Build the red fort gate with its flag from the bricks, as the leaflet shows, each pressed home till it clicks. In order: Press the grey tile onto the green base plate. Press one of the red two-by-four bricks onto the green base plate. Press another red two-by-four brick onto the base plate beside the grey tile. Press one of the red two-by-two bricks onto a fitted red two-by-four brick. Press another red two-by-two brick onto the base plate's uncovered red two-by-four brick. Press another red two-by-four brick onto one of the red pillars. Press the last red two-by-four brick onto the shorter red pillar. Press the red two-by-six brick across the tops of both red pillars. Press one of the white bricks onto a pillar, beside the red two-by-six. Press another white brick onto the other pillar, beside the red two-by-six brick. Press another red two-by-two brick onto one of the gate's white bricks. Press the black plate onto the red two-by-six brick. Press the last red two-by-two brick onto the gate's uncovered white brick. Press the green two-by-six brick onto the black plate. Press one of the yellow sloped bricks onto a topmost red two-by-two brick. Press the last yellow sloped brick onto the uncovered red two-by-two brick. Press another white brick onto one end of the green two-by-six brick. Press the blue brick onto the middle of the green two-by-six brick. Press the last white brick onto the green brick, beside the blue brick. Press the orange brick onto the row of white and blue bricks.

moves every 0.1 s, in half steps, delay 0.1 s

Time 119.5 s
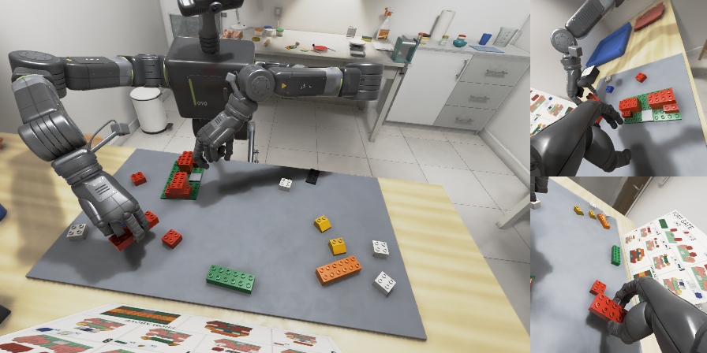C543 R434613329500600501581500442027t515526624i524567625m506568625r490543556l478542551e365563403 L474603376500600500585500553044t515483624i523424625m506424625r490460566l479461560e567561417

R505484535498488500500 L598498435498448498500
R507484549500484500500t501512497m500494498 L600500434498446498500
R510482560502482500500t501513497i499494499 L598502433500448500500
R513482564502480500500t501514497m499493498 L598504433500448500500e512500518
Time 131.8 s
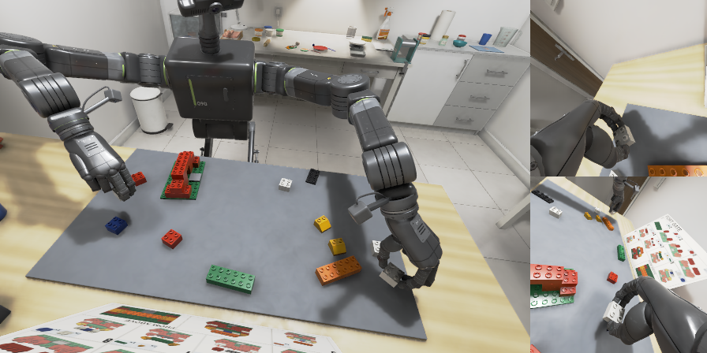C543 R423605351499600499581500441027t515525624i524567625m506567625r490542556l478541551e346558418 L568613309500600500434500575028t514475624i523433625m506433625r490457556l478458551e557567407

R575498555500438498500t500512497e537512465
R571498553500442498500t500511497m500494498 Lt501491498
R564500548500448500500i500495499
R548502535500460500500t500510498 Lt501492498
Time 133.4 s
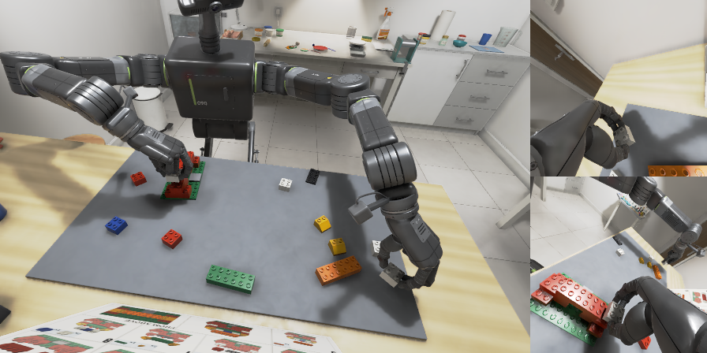C543 R446607368500600500600500502027t515525624i524568625m507567625r489543556l478542551e357563407 L568613309500600500434500575027t514475624i524433625m507433625r490457556l478458551e557567407

R499512510
R499508508 Lt501487497i499506498m499506498
R499510504t502523493i499489497m499488495r500499501l501499501 Lt501488497
R498512502t504537485i498482494m499481492 Lm500505498
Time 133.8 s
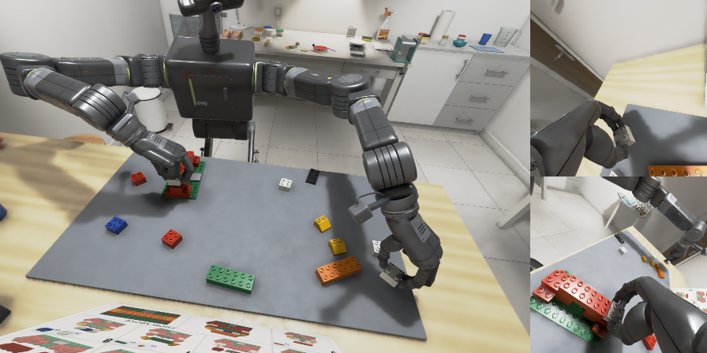C543 R446611369500600500600500502027t515525624i524568625m507567626r489543556l478542551e356564407 L568613309500600500434500575027t515475624i524433625m506433625r490457556l478458551e557567407

R498514502t505542481i497479493m499478490 Li499506499
R497516504t505542480i497479492m499478490r500501500l500501500 Lt501486497m500506498
R497520504 Lt501485496i499507498m500507498
R497524504r500501499
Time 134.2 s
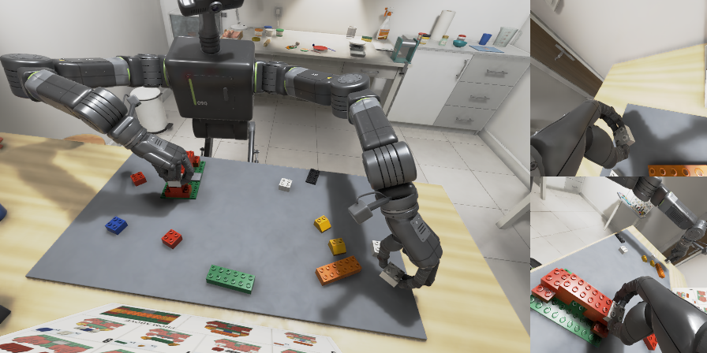C543 R446612369501600500600499502025t515526624i524566625m507566625r490542557l478541552e356565407 L568613309500600500434500575027t515475624i523433625m506433625r490457556l478458551e557567407

R499522504l500500499
Lt501486497
hold
R497520504
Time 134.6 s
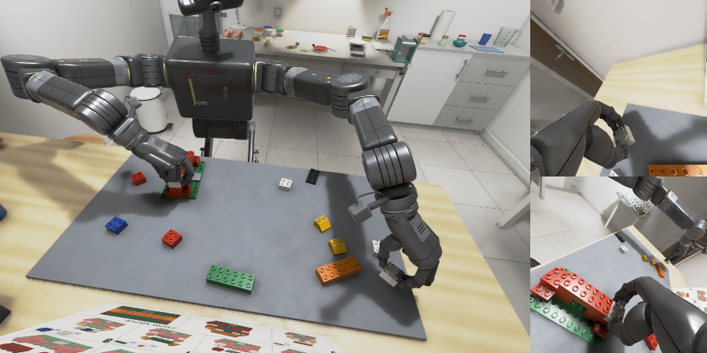C543 R446613369501600499600499502025t515526624i524566624m507566625r490543556l478542551e356566407 L568613309500600500434500575027t515475624i523433625m506433625r490457556l478458551e557567407

hold
Rt503533487i497485495m498484493 L498496502
R497512504t501512497i499495499m499494498 L488494510500506500500
R497506504t500499500i500501500m501500500 L475492521500514500500
R497500504i501501500m501501500 L452488536500524500500
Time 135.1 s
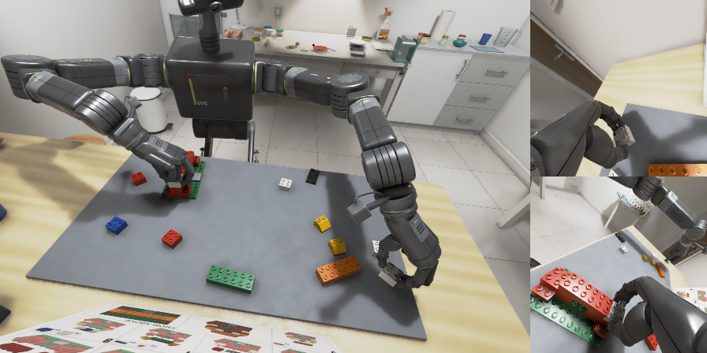C543 R446613369501600500600499502026t515525624i524566625m507566625r490543556l478542551e356566407 L567613309500600500435500576027t514475624i523433625m506433625r490457556l478458551e558567407

R497498504t500499500i500502500m500502500 L432484549498534500500
R497496504t500499500i500502500m500502500 L416482563498542500500
R497492504t500494500i500506500m500505500r500499501l500499501 L409482570500548502500
R497478504t500492500i500509500m500508500r500499502 L405482571502550502500t501487497
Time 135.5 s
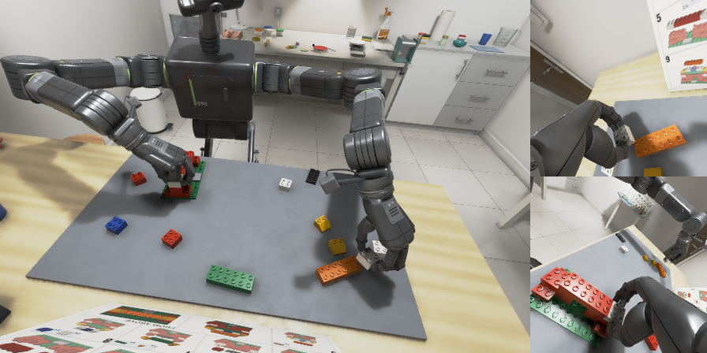C543 R446613369500600500600500502031t515523624i524569625m507569625r490543556l478542551e356566407 L556611318501600499452501588027t514475624i523433625m506433625r490457556l478458551e568565417

R498462500t500495500i500506500m499506500r500498506l501498505e506478503 L405482569502550500500i500506499e529494535
R501452490500506500500r500499504l501499503 L403480571502550500500e522492529
R503454478500510500500t500501500r500499507l501499506 L405478569502550500500e517496523
R506468458500518500500r500499505 L405478569500550502500e513498522
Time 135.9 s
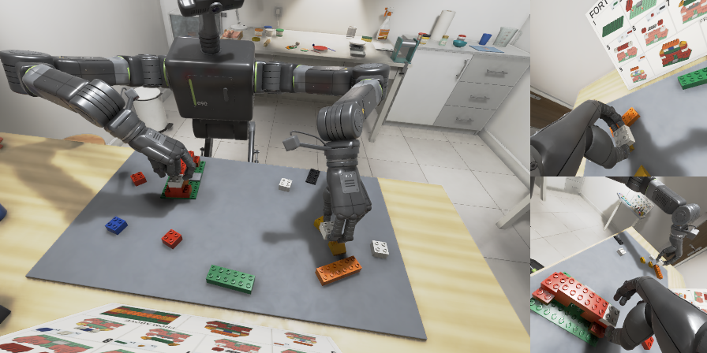C543 R446607368500600500600500501045t515516624i524576625m507576625r490541561l478540555e357562407 L537607332501600500485501599027t514475624i524433625m506433625r490457556l478458551e575564425

R508486441500526500500i499500501r500499503l501499504 L403480569500550502500e508496513
R511506425500532500500r500500501 L403482569502550500500t501488498i499505499m500506498e505496509
R512518419498534500500r500500501 L405480569502550500500t501489498e500494502
R510532415498536500500 L405482569502550500500e495494495
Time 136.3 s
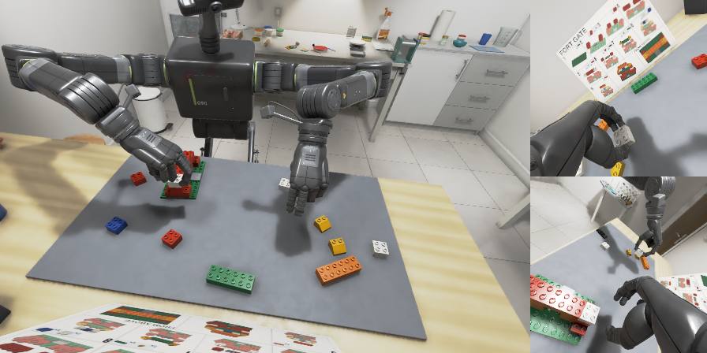C543 R448603357500600500599500485044t515517624i524577626m506576625r490540565l479539559e362559405 L519603346500600499519501598027t514475624i524433625m506433625r490457556l478458551e577563428

R512534415498536500500 L405480569500550502500t501490498m499505499e493494493
R511538423500534500500 L405484569502550502500t501491498i499504499e488492486
R510540431500530500500 L403484569502550500500t501492498m499504498
R507536449498522500500 L403486569500550500500t501493498i500503499m500504498
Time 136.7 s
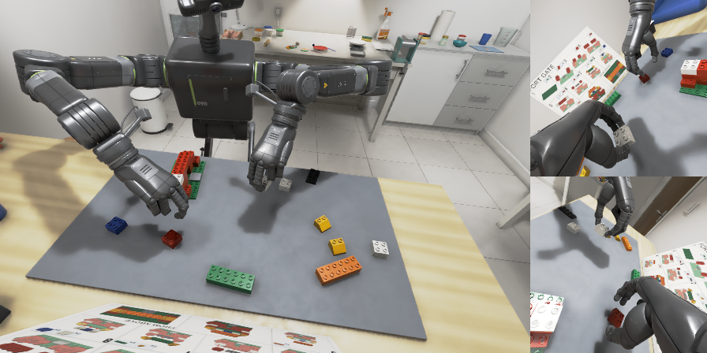C543 R450611340500600501592500461044t515517624i523576626m506576625r490540566l479539560e371561400 L500601360500600500551500586027t515475625i524433625m506433626r490457556l478458551e577562428

R503532466498514500500 L405492569500550500500
R500516484498508500500 L407492570500548502500t501489498i500505499m500505499
R501504496 L405492569502550502500t502483496i499507498m500507497e463486464
L405496569502548500500t502481495i499509498m500509497
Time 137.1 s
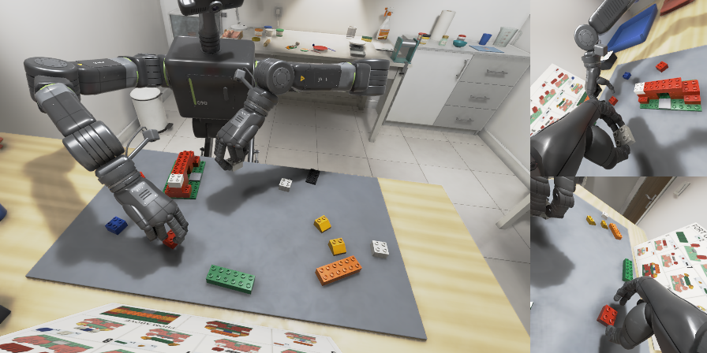C543 R451617331500600501587500451044t515517624i523576626m506576625r490540566l479539560e376564398 L481599375500600499578500563028t515476624i524433625m506433625r490457556l478458551e572560422

L405500569500550500500
L405506569500550500500t501483496
L408510568500548502500t501484496i499508498
L412512564500544502500t501485496m499508497e436500452
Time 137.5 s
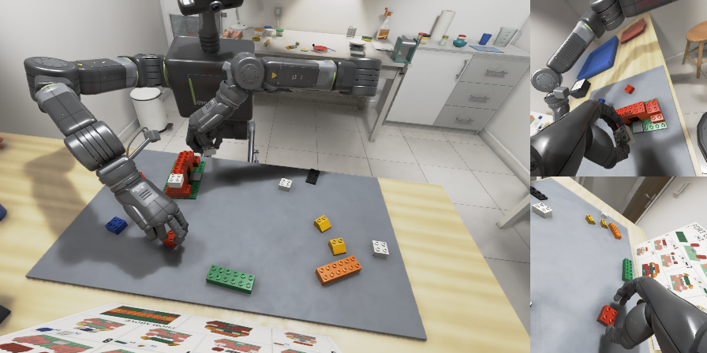C543 R451617331500600500587500450044t515517624i523576626m506576625r490540566l479539560e376564398 L463599388500600500595500533027t515475624i524433625m506433625r490457556l478458551e562558413

L423516560500540502500t501486497i499507499m499507498
L443522544500530500500t501487497i499506498
L461524531502520500500
L482516514502510500500t501488497m500506498
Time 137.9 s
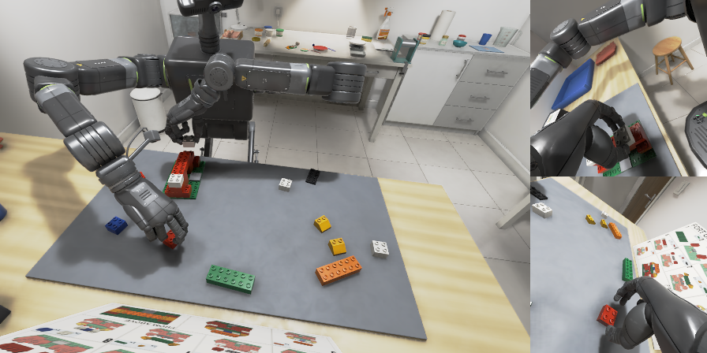C543 R451617331500600500587500450044t515517624i523576626m506576625r490540566l479539560e376564398 L447602400500600499600500505027t515475624i524433625m506433625r490457556l478458551e549558405

Lt501489498i499505499
Lt501487497i499506499
L502498502t501486497m500507498
hold
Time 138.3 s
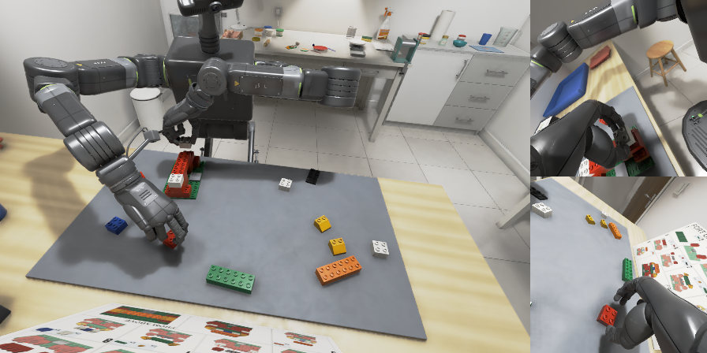C543 R451617331500600500587500450044t515517624i523576626m506576625r490540566l479539560e376564398 L445605402500600500600500501027t515475624i524433625m506433625r490457556l478458551e547560403

Lt501487497
hold
Lt501489498i499505499m500506498
Lt501490498
Lm500505498
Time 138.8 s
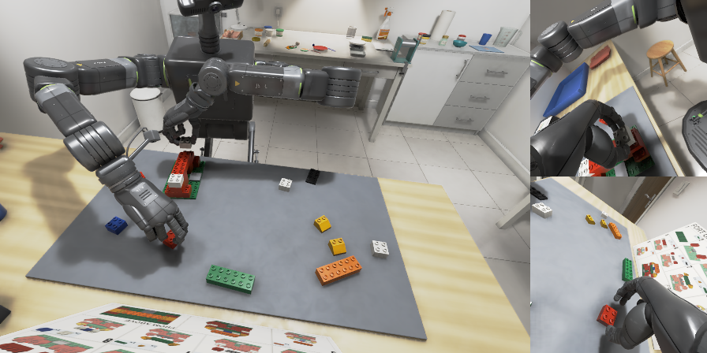C543 R451617331500600500587500450044t515517624i523576626m506576625r490540566l479539560e376564398 L445605402500600500600500501027t515475624i524433625m506433625r490457556l478458551e547560403

Li500505499
Lt500491498
Li500504499
R500504502 L500502502
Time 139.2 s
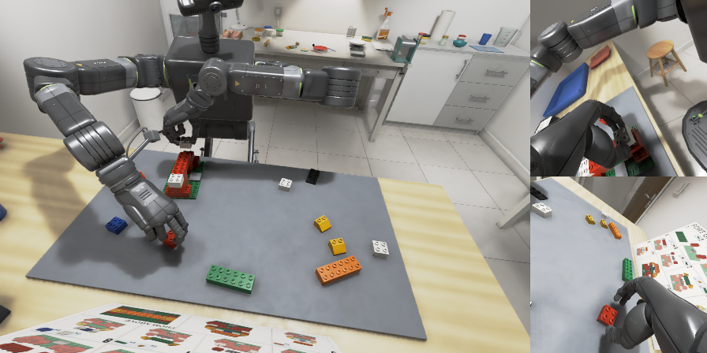C543 R451617331500600500587500450044t515517624i523576626m506576625r490540566l479539560e376564398 L445605402500600500600500501027t515476624i524433625m507433625r490457556l478458551e547560403

R500514502 L500506502500504500500
R500522500 L498512502
R500526500 L498518502
R500522502t500505501i500494500m500496501 L500522500t501490498
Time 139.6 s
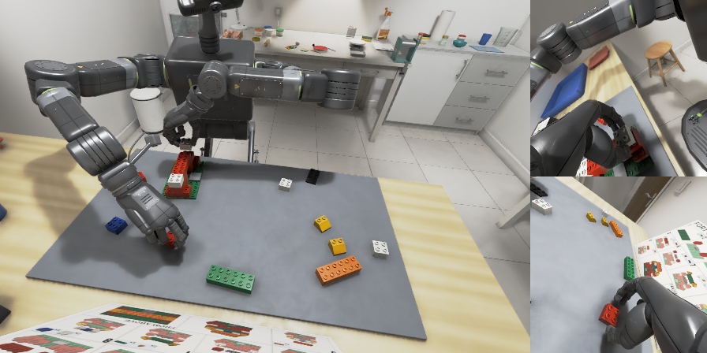C543 R451620331500600500587500450044t515517624i523576626m506576625r490540566l479539560e376565397 L445607402500600500600500499027t515476624i524433625m507433625r490457556l478458551e547561403

R499516504t500510501 L501520494
R500508502t500504500i500494500m500495500 L501514492
Rt500505500i500495500m500494500 L501510496
R500498502t500504499i500497499m500497499 L500508500t502479494i499510497m499510496r500500501l500500501
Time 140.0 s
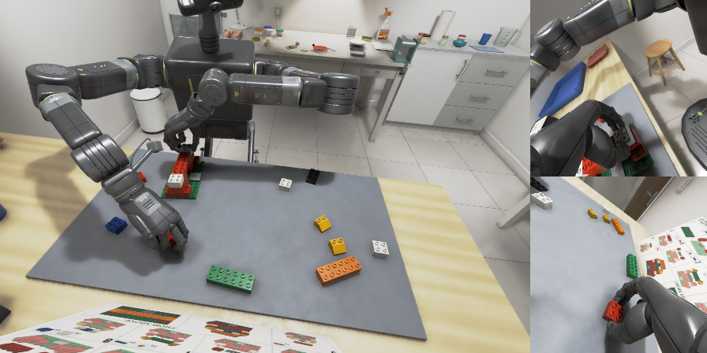C543 R451624331500600500587500450031t515524625i523570626m506571625r490540566l479539560e375568397 L445611401500600501600500499027t515476624i524433625m507433625r490457556l478458551e547563402

Rt501516496i499493498m500494498r500500498l500501498 L500510502t503465487i498517495m499517493
Rt502527491i499488496m499489495r500500497l501500497 L500514502t505457480i497521492m499521490e500500500
Rr500500497l501500497 L500520502e500506498
R500488502t503523493i499487497m499489496r500500497l501500497 L500524502t505457480r499500499l501500499e501512496
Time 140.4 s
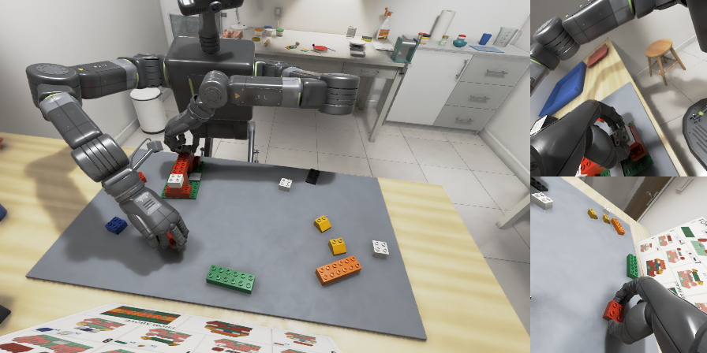C543 R451623331500600500587500450026t515527624i524568625m506569625r490540564l479539557e375568397 L445612400499600500600501499025t515475624i524434625m507435624r490457557l478458552e547564402

R500468500t503522493r500500497 L500528502m498520491e501518494
R498448500t502521494i498489497m500490497r500500497l500500498 L502530502500502498500r500499499e499514496
R498444500t502519494i499490497m500491497r500500497l500500498
R498454500t502517496i499491498m500493498l500501498e505476505
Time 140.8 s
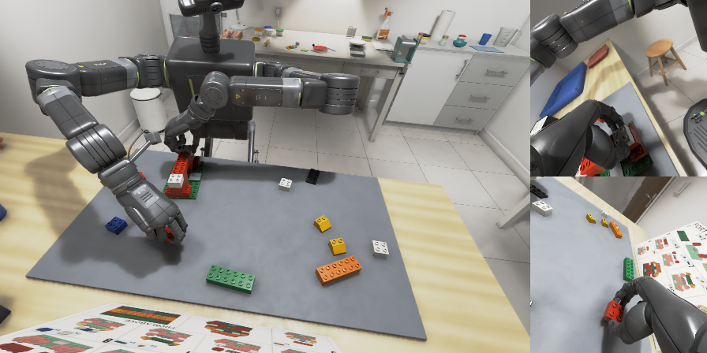C543 R451617331500600500587500450026t515527624i523568625m506568625r490540560l479539554e376566397 L445612400498600499600502499025t515475624i524435624m506435624r490457556l478458551e547564402

Rt502515496i499492498r500501497l500501498
Rt502514496m500494498
Rt501513496i499493498l500501499
Rt501513497r500501499l500501499
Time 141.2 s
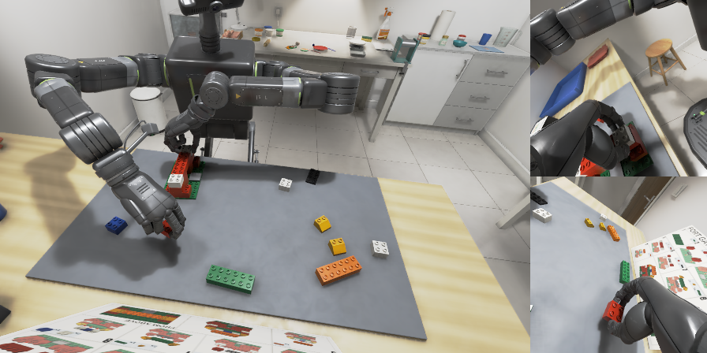C543 R451613331500600500587500450027t515527624i523568625m506569625r490541557l479540552e376563398 L445612400498600499600502499025t515475624i524435624m506435624r490457556l478458551e547564402

Rt501514496l500501499
Rt502517496i499491498m499493498r499501499l500501499
R498494500t502518495m499492497r499501499
Rt502519495i499490498r500502499
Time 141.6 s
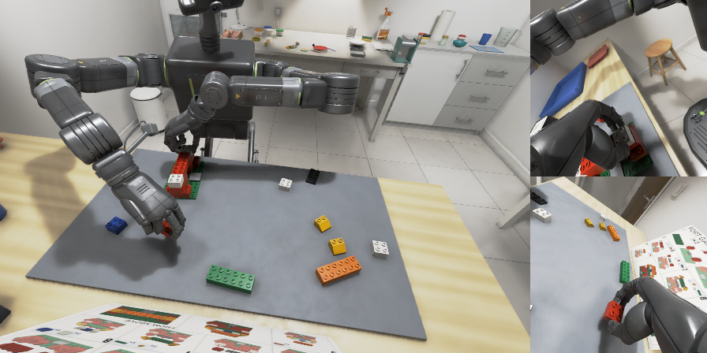C543 R451613331500600500587500450027t515527624i523568625m506569625r490542556l478542551e376563398 L445612400498600499600502499025t515475624i524435624m506435624r490457556l478458551e547564402

Rt502518495
hold
Rt501516496i499491498m500493498
hold
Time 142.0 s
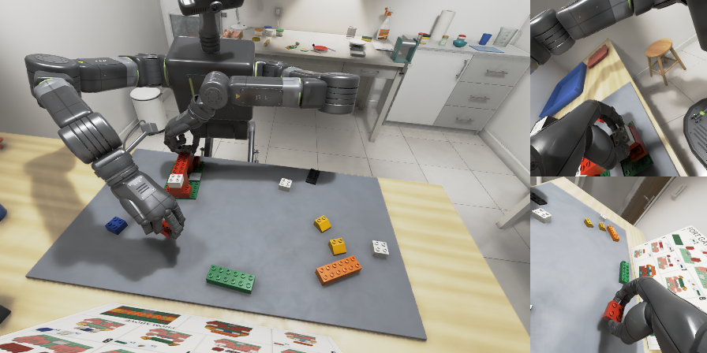C543 R451612331500600500587500450026t515527624i523568626m506568625r490543556l478542551e376563398 L445612400498600499600502499025t515475624i524435624m506435624r490457556l478458551e547564402

Rt501514496i499492498m500494498 L500526502t504466487i497515495m500515494
L500512502t501488497i499505499m500505498
Rt501513497i499493498 L500496502t500499500i501500500m499500500
L502486502t500499500i501500500m499501500
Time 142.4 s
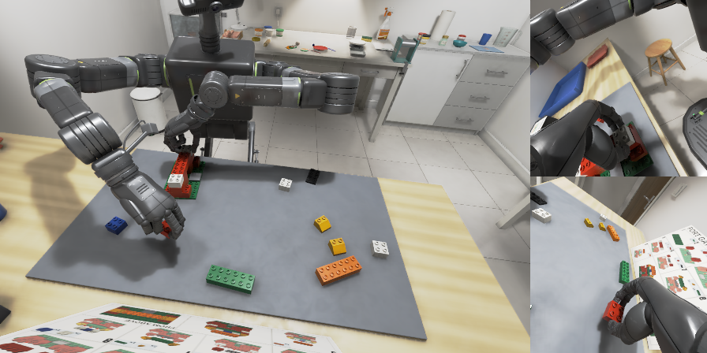C543 R451613331500600500587500450027t515526624i523568625m506569625r490543556l478542551e376563398 L445612400499600500600501499027t515476624i524434625m506434624r490457556l478458551e547564402

Rt501514497 L502476502t500496500i499499501m501498501r500503510l500503508
Rt502515496i499492498 L501466504t501488498i499501500m501501500r500503509
L499462504t501481496i498506499m500506498r500501504l500501504
L499474506500498500500t502477494i499511497m499511496r500500497l501499498
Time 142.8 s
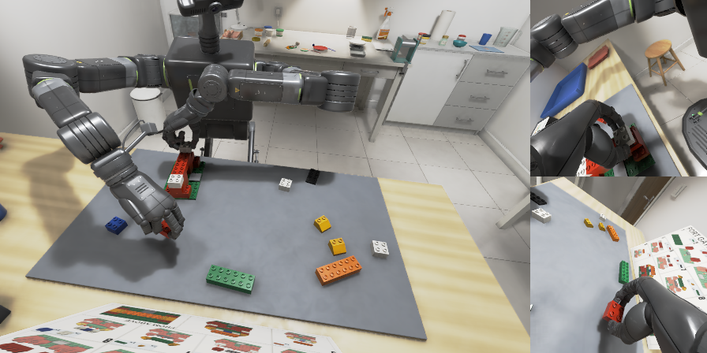C543 R451612331500600500587500450027t515526624i523568625m506568625r490543556l478542551e376562398 L445607400500600500600500499028t515474624i524432625m506432625r490460564l478461558e547562402

L499490508t502480495r500500497
L499498510500496500500t501483495m500510496r500500497l501499498
L499500508t501485496i499508498m500508497r500500497l500499498
Lt501487497i499506499m500506498l500500498
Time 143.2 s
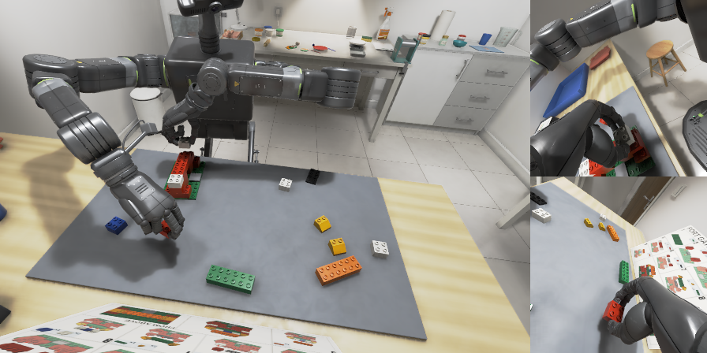C543 R451612331500600500587500450027t515526624i523568625m506568625r490543556l478542551e376562398 L445605402500600500600500501026t515474624i524432625m506433625r490459560l479460555e547560403

L501500504t501488497i499507498m500507498r500499497l500500498
Li499507498m500506498l500499498
Lt501489498i499506499
Lr499499499l500499499
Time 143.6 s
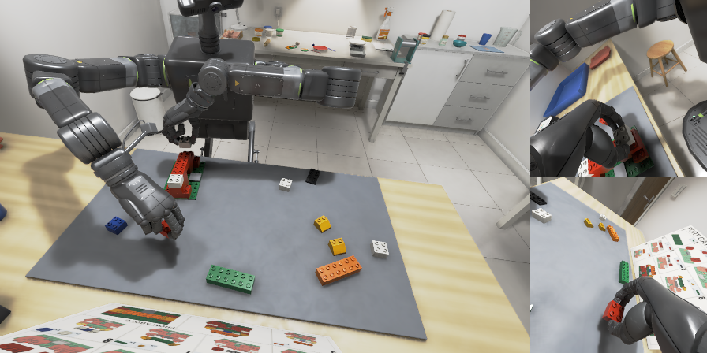C543 R451612331500600500587500450027t515526624i523568625m506568625r490543556l478542551e376562398 L445605402500600500600500501027t515474624i524432625m506432625r490459557l478459552e547560403

L500500500
L500504498r499499499
L500512498t501491498i500504499m500504499r500499499
L500520498t501492498i500503499m500503499
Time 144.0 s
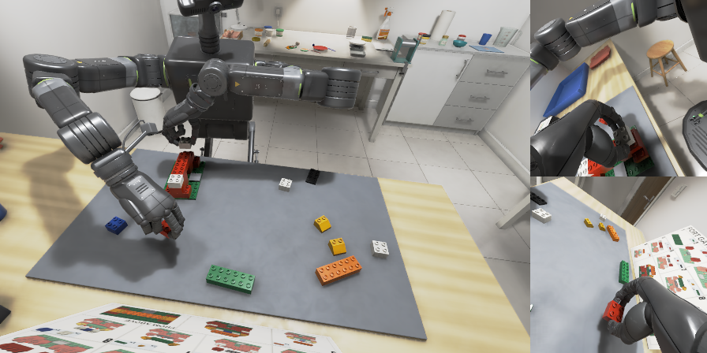C543 R451612331500600500587500450027t515526624i523568625m506568625r490543556l478542551e376562398 L445605402500600500600500501027t515475625i524432626m506432625r490458556l478458551e547560403

L500524498t501493498r500500501e501512496
L501522494l501500501e500508498
L501516492t501491498i499505499m499505498
L501508496t501486497i499507498m499507497
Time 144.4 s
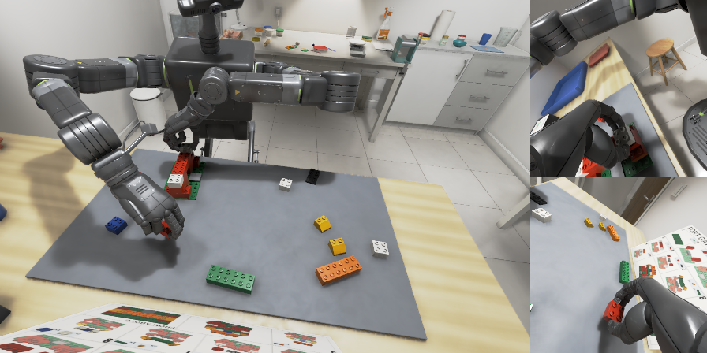C543 R451612331500600500587500450027t515526624i523568625m506568625r490543556l478542551e376562398 L445610400500600500600500501028t515475624i524432625m507432625r490458557l478458552e547562402

L500510500t502475492i498512496m499512495
L500510502t504462484i498519493m499518492
L500514502t505457480i497521492m499520491
L500518502r500499499l500500499
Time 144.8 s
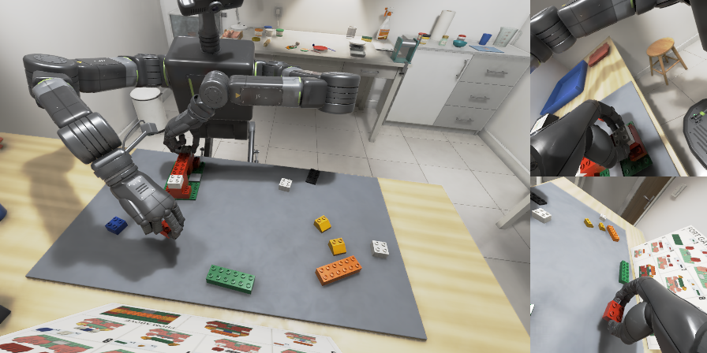C543 R451612331500600500587500450027t515526624i523568625m506568625r490543556l478542551e376562398 L445612400499600500600501501025t515474624i524433625m505433624r490458557l479458552e547563402

L500520502
L500522500
L500522500
hold
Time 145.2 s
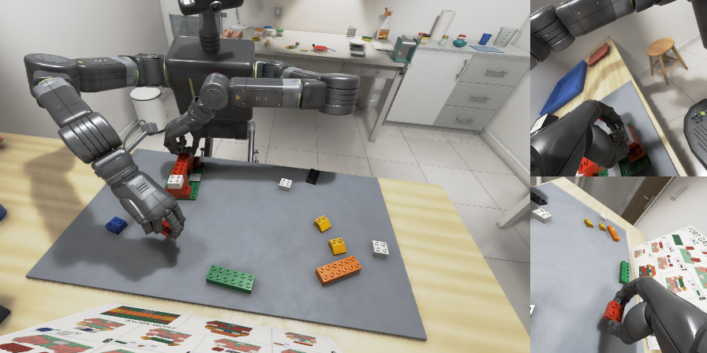C543 R451612331500600500587500450027t515526624i523568625m506568625r490543556l478542551e376562398 L445613400499600500600501501025t514473624i522433624m504433624r490457556l478458551e547564402

hold
L500512500t503477493i499510498m501510497
L500506502t500499500i500500501m500501500
L500502502t500501500i500499500m500499500
L500498502t500501500i500499500m499499500
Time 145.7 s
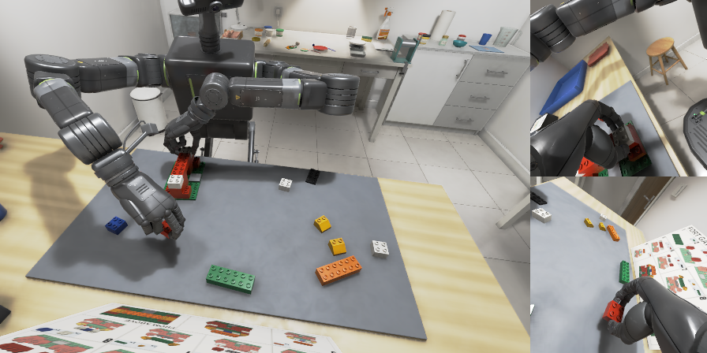C543 R451613331500600500587500450027t515526624i523568625m506568625r490543556l478542551e376563398 L445613400499600500600501501027t514475624i522433625m505433624r490457556l478458551e547564402

Lt500501500i500498500m499498500
Rt500515496i500492498 L502494502t500502500i500498500m500498500
L502482502t500509499i500492500m501491500r500502503l501502502
L500466502t501508500m501493501r500501503l501502503
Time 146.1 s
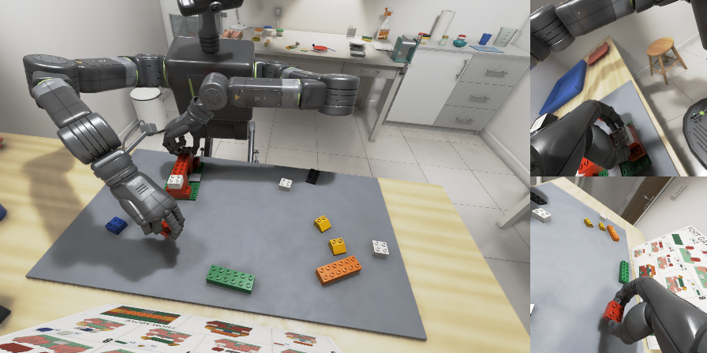C543 R451612331500600500587500450027t515526624i523568625m506569625r490543556l478542551e376562398 L445613400500600500600500501032t514477624i523430625m504430624r490457556l478458551e547564402

L499458504t501504500i501496500m501496501r500502506l501502504
L500460502r500500504l500501505e499478506
Rt502514496i499493498 L500474502t500499500m501500500r500500504
Lr500500502l500500503
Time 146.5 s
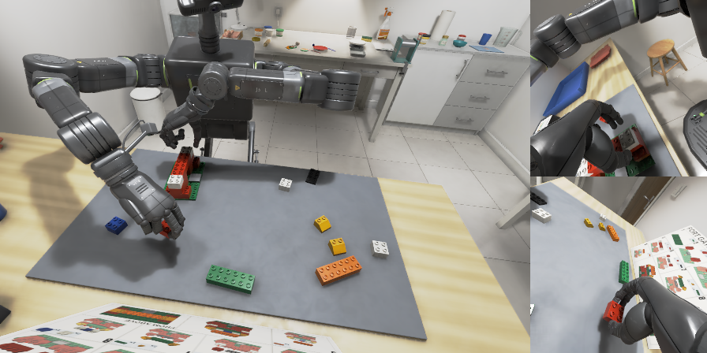C543 R451612331500600500587500450027t514527624i524568625m506569625r490543556l478542551e376562398 L445606400499600500600501501045t515484624i523424625m505424625r490459562l479461556e547561403

Lr500500502
Rt502516496i499492498
Rt503518495i499491498m500492498 Lr500501501
Li500498501m500501500
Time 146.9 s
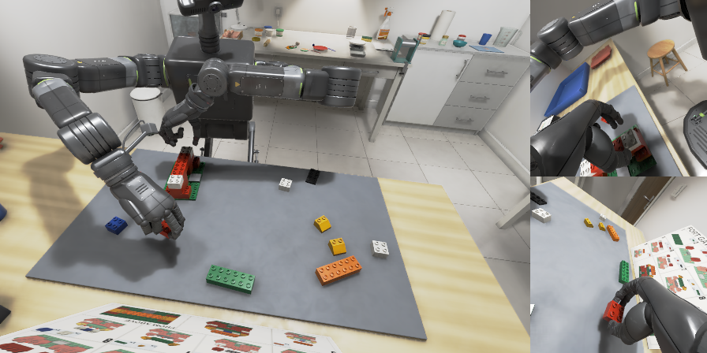C543 R451612331500600500587500450027t514527624i524568625m506569625r490543556l478542551e376562398 L445604400500600500600500501044t515483624i524424625m506424625r490459565l478461559e547559403

R500498502 Lt500506502i498491502m499509497
Lt500517501i495481501m499525480
L500498502t500524499i494476498m500530460r500500501
Lt501521497i494481496m501520461
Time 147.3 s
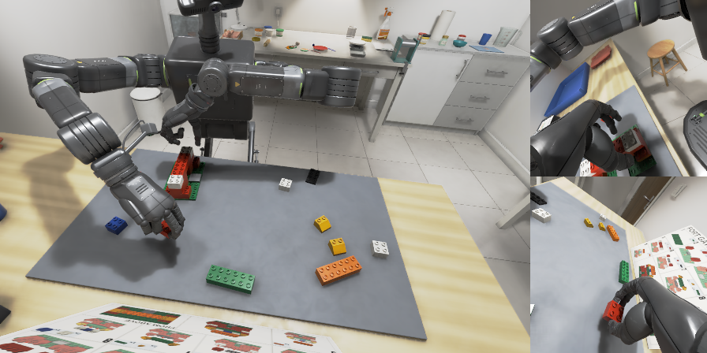C543 R451612331500600500587500450027t515527624i524568625m507569625r490543556l478542551e376562398 L445604400500600500600500501054t515495626i520408627m505444611r490460565l478461559e547560403

Lm501507476
Lt500506499i498497499m501501489
Lm500500495
Lm500500496
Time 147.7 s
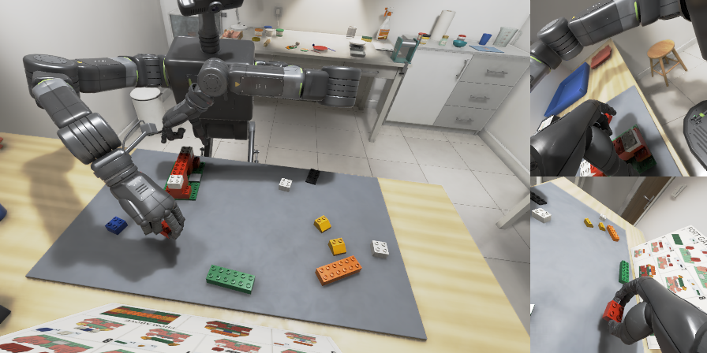C543 R451613331500600500587500450027t515527624i524568625m507569625r490543556l478542551e376562398 L445604400500600500600500501072t515512623i515394623m506457577r490460566l479461559e547559403

Lt500495502i500506502m500500498
Rt502516496m499493498 L510494501500502500500t500488502i500511502
L524488501500504500500t500489501i500511501
Rt502515496i499492498 L551488499500506500500t500489500i500512496
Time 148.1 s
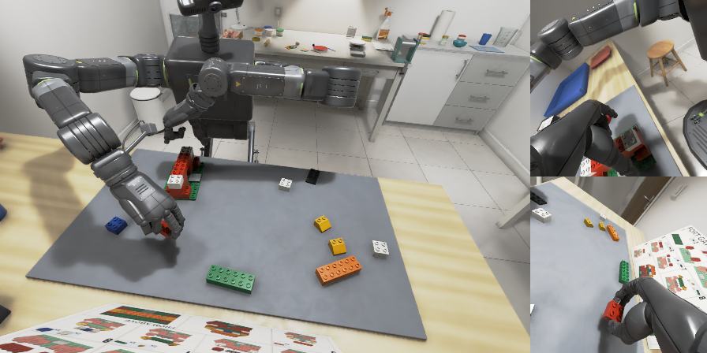C543 R451613331500600500587500450027t515527624i524568625m506569625r490543556l478542551e376562398 L446604400500600500600500500060t515506624i515403626m506457574r490460566l479461559e548560403

Rm500494498 L577490499500508500500i500510491
L600496496500510500500i500512484
Rt501514496 L610498495500512500500t500499497i501511486e583536554
R499492508500498500500 L614504496500514500500t500494492i500503492e580536562
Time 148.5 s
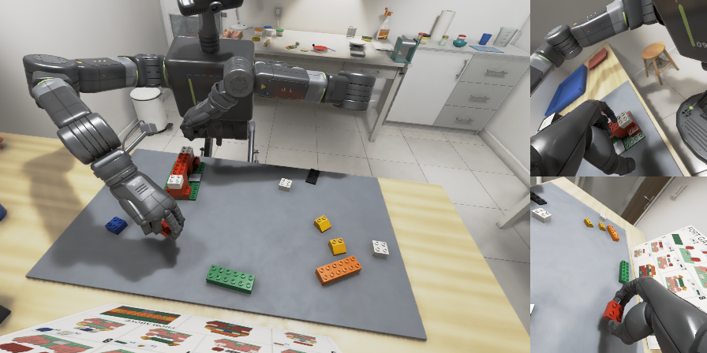C543 R451613331500600500587500450027t515527624i524568625m507569625r490543556l478542551e376562398 L462603399499600500600501494043t515496624i515420612m506457574r490460566l479461559e559565409

R495484518500494500500 L616506496500514500500t501489484i501502498e573534567
R493472531500488500500 L616510494500514498500t500490485i500501500e565532568
R491470547500482500500t502516496 L614514494500514498500t500494495i500503500e557534567
R490466559500476500500 L614518494500514498500t500494503i501509497m500500498r500500498l500500499e551532568
